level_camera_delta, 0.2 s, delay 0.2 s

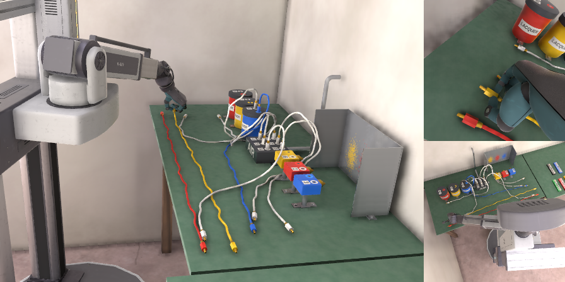R -132 697 2017, -23 95 23, 96 19 18, 0, tips 18 36 104, 19 58 104, 7 33 76, -8 29 69, -17 31 60. Base. Camera 1518, 2 38 93, 100 -5 0

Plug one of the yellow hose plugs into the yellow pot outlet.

R500488501500500500501t500501499i500497499m499500498r500500497l500500500 B500500500
